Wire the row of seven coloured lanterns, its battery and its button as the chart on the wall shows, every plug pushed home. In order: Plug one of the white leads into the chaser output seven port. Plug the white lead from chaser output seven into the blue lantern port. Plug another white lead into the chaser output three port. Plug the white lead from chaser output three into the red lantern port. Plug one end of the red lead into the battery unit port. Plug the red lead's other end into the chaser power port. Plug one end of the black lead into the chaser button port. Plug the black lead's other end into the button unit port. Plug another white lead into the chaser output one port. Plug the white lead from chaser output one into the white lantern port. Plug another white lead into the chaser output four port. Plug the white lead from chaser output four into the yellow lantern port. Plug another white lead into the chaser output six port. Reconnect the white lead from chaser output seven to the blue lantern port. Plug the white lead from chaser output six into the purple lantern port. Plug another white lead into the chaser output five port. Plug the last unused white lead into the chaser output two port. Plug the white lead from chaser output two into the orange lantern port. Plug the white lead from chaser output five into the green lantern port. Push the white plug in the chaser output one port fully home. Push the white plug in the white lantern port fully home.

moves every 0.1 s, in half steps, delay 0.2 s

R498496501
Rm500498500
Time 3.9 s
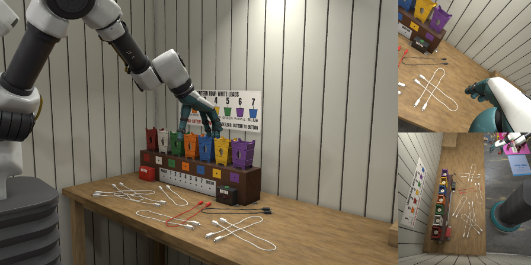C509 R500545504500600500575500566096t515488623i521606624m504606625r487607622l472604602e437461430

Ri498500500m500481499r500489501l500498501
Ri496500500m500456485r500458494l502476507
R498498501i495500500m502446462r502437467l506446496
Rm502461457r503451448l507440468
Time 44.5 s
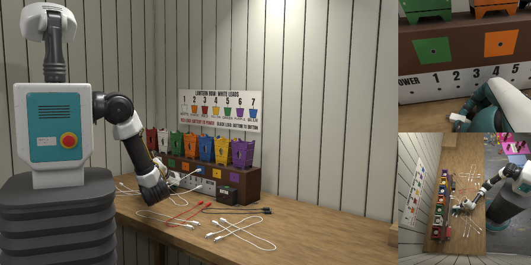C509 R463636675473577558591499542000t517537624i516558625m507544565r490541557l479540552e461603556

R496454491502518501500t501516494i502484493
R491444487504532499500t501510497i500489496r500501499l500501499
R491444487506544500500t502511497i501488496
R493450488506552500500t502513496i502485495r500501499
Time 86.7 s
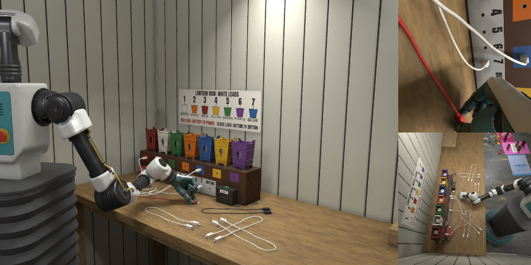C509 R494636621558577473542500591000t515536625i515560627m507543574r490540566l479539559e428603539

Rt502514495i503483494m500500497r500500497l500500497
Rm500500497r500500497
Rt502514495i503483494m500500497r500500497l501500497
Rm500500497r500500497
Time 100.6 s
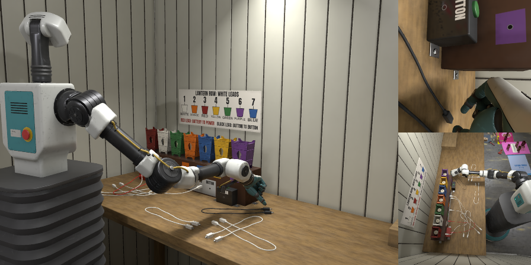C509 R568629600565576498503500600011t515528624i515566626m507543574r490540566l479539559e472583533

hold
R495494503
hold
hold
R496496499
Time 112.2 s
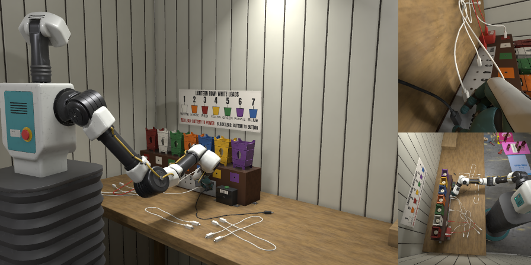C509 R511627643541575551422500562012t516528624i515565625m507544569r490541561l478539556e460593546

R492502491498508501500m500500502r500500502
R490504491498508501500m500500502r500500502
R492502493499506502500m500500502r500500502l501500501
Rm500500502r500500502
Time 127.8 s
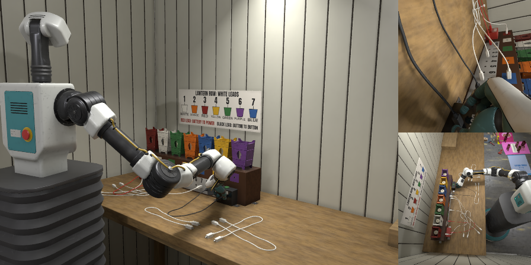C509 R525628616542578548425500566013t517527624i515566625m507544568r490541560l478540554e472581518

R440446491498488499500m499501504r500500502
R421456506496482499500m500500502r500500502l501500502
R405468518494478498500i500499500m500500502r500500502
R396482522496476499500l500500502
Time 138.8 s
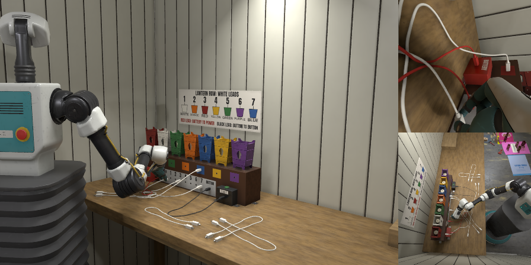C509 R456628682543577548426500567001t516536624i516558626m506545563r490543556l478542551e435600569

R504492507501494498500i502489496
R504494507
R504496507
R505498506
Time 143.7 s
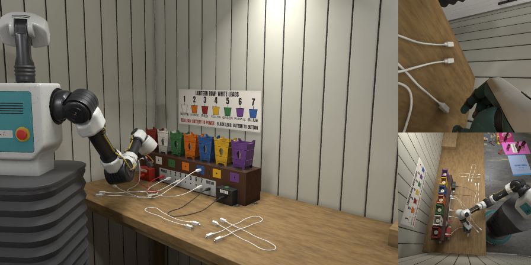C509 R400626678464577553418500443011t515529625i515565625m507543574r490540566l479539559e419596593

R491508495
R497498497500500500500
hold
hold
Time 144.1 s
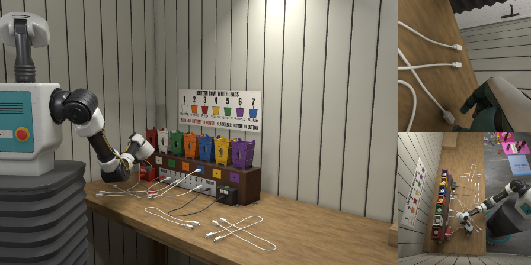C509 R397629678460577550422500438011t515529625i515565625m507543574r490540566l479539559e417596595

R498504499500498500500
R494516500500494500500
R492522500500492500500
R492522500500494500500
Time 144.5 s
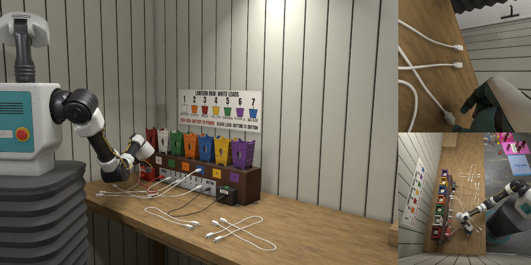C509 R397631678459577549423500436011t515529625i515565625m507543574r490540566l479539559e416595595

R496520501500496500500
R496516499
R498508499
R499502498
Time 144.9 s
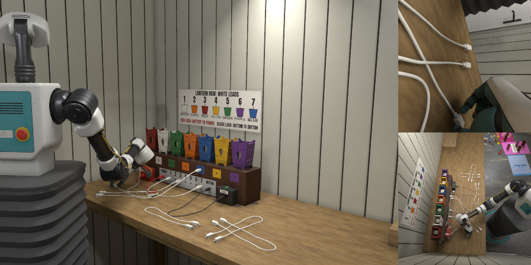C509 R396636678457577548425499434011t515529624i515565625m507543574r490540566l479539559e415594597

Rt501499500
hold
Rt501501500i500499500
Rt501505500i501496500
hold
Rt501505500i501495500
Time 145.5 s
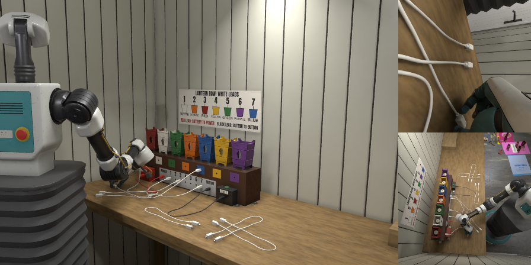C509 R396636678457576548425499434010t514529624i515565625m507543574r490540566l479539559e415594597

Rt501504500i501494500
Rt501504500i501493500
Rt500505500i501492499
Rt500504500i501491499
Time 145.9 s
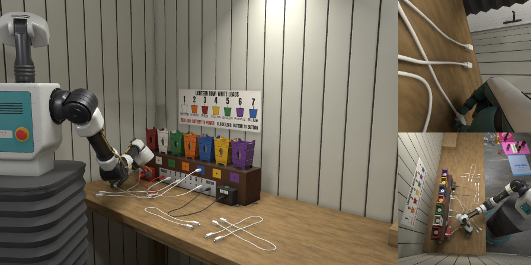C509 R396636678457576548425499434003t515535624i515562627m507543574r490540566l479539559e415594597

Rt500500499
Rt501505498i502490497r500500499
Rt501511496i502486495m500500497r500500497l500500498
Rt502515495i503483493l501500497
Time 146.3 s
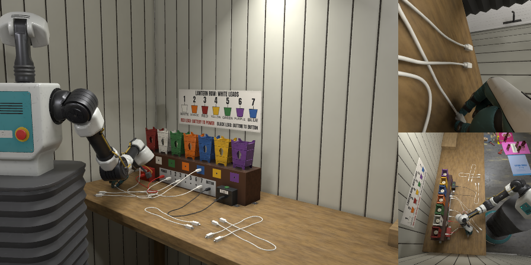C509 R396636678457576548425499434000t515536624i515560627m507543574r490540566l479539559e415594597

Ri503484494m500500497r500500497
Rm500500497r500500497l501501497
Rt501513496m500500497r500500497
Rm500500497r500500497l500500498
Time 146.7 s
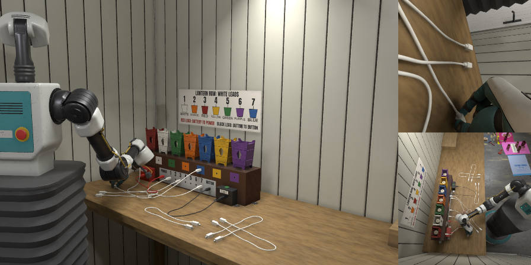C509 R396636678457576548425499434000t515538624i516559626m507543570r490540562l479539556e415594597

Rm500500497r500500497l500500498
hold
Rm500500497r500501498l500501498
hold
R502492501t502520492i504477490m500501498l500501499
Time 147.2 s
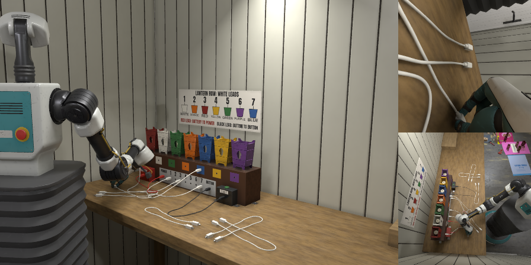C509 R396636678457576548425499434000t515538624i516559626m507543566r490540558l479540553e415594597

R504478501t503522491i505474489m500501498r499501499l500501499
R512454503501510496500t503523490
R523426507500526494500t504516494i499482493m500501499r500501499
R534416506498540491500t505510497i502487496r500501499
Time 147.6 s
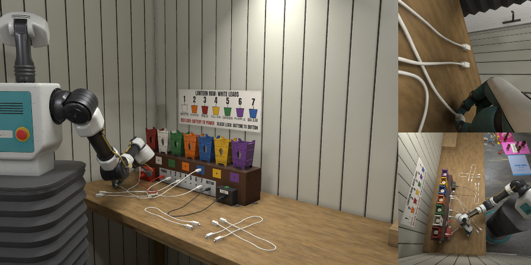C509 R397631679459577549423500436000t513538624i516558626m507544563r490541557l478542551e416594597

R542420506498552491500t504512496i502486495
R546432505500558492500t504515495i503483494r500501499
R549442504502558494500t502517494i503481493
R551454504501558496500t502519492i504479491
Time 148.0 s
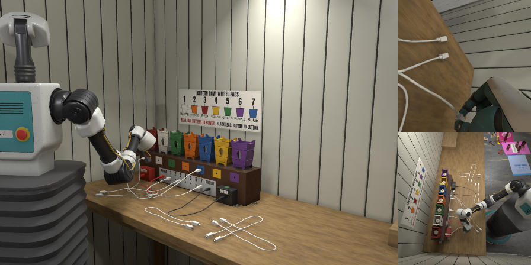C509 R408615681485579559405505468000t516537624i516559626m507545563r490542556l478542551e422597590

R551462504503560497500t502517494i503481493
R552470507505560497500t502515495i503484494
R552478513504558499500t502517494i503482493
R552486521506558502500t502520492i503479491
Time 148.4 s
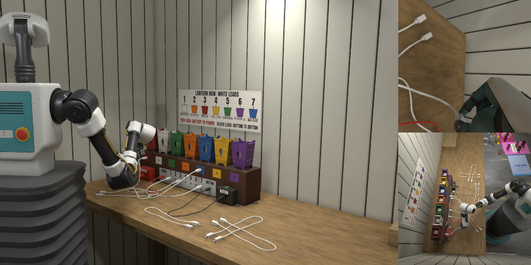C509 R421607682514578561401508513000t516537624i516558626m507545563r490543556l478542551e426599583

R548494529507560504500t503522491i503477490
R539506536507556504500t503524489i505475489
R530516548507550504500
R524514547505534504500t503524490
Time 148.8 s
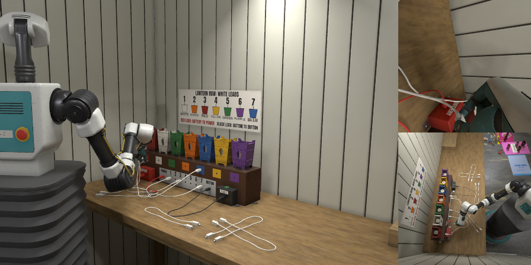C509 R433606688536577552416503554000t516537624i516558626m507545563r490543556l478542551e421601583

R519506535502516501500t503523490
R515500521
R511498514t502520492i503479491
R506496508t502513496i502486495
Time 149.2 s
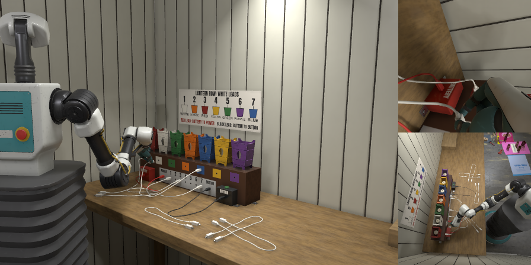C509 R438609696543577547426500567000t516537624i516558626m507545563r490543556l478542551e418599589

Rt501511496i502488496
hold
hold
hold
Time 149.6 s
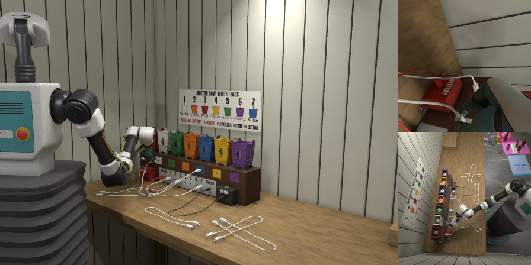C509 R439608698543577548426500567000t516536624i516558626m507545563r490543556l478542551e418598590

R502496501499498502500
R505494504499496504500
R507492506
R506494508
R504496507
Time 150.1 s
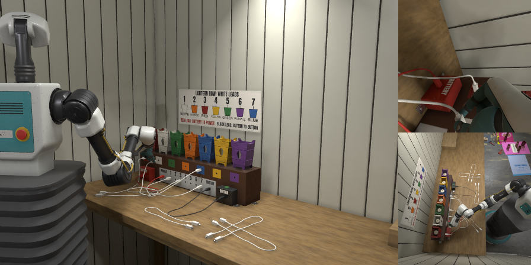C509 R440608698541578548424500565000t516536624i516558626m507545563r490543556l478542551e420597591

R505496506
R503496503
R503496505
R505496506
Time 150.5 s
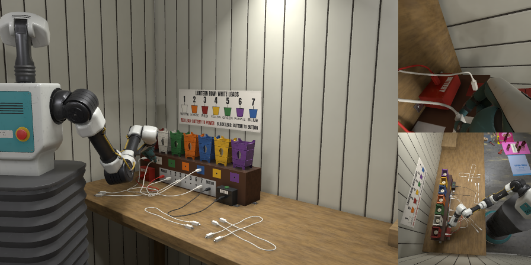C509 R441608700541578548424500565000t516536624i516558626m507545563r490543556l478542551e421596592

R507496504t501514495i502486495
R505496504t501517494i503484494
Rt501519493i503481493
Rt501521492i504479491
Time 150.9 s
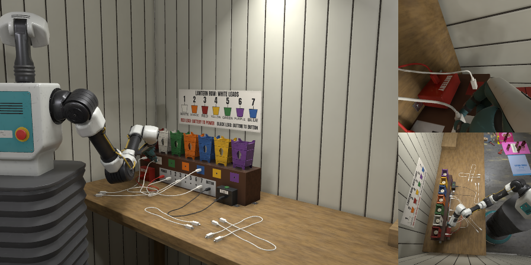C509 R442608701540578548424499565000t517537624i516558626m507545563r490543556l478542551e422595593

Rt501523491i504476490
Rt501525489i504474488
Rt501525489
hold
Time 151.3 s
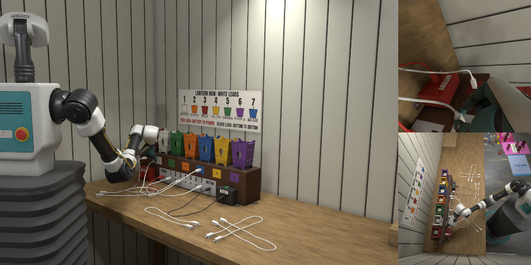C509 R442608701541578548424499565000t517538624i520558626m507545563r490543556l478542551e422595593

R505496504
R511496505
R513496506
R512498508
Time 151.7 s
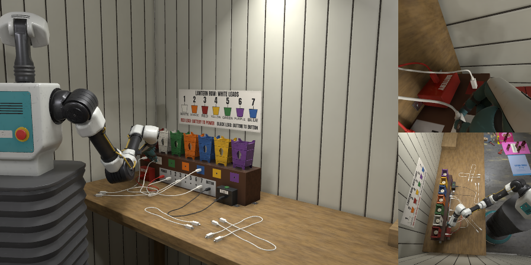C509 R442608701540578548424499565000t517538624i517558626m507545563r490543556l478542551e422595593

R514498510
R516498511
hold
hold
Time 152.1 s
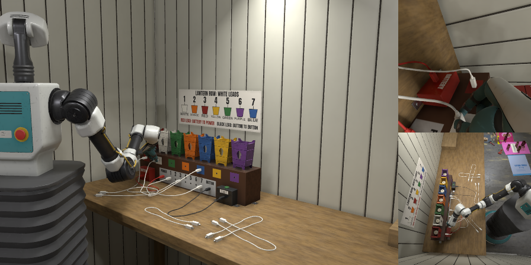C509 R443608702540578548424499565000t517538624i517558626m507545563r490543556l478542551e423594594

hold
R502496501501500498500t501518493i503479492
R497496497500500500500t500506498i501493498
R496498499t500499500i499501500
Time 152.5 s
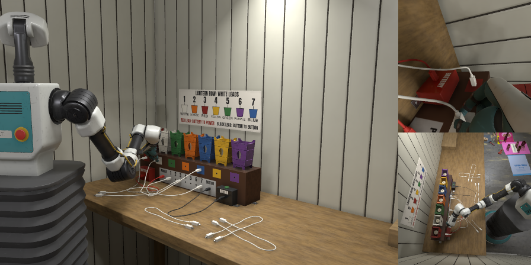C509 R444608702540578548424499565000t517538624i518559626m507545563r490543556l478542551e423594594

Rt499497500i498503500
Rt500495500i499504499
R497494497t499492500i499506499m500499505r500500503l500500503
R491484489t498494500i498504499m500498507r500499504l500499503
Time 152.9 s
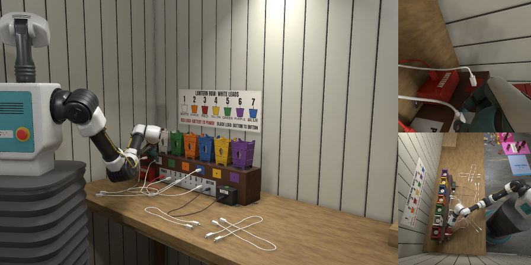C509 R444608702540578548424499565004t517535624i517562626m507545563r490543556l478542551e423594594

R481472478m500498508r500498507l501498506
R475460470500498500500i499499500m500500502r500499504l500499503
R480456463498496499500i500499500m499500502r500501503l500500503
R495456446495488496500m499500502r500500502l500500502
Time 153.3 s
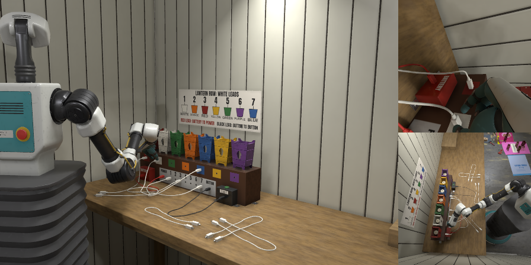C509 R441603698540578548424499565011t516529624i515566625m507543570r490541562l479540556e422596592

R510464430490478493500
R516478425488474492500m500500502r500500502
R514492429486476492500m500501502r500499502l500500501
R511498441486478492500
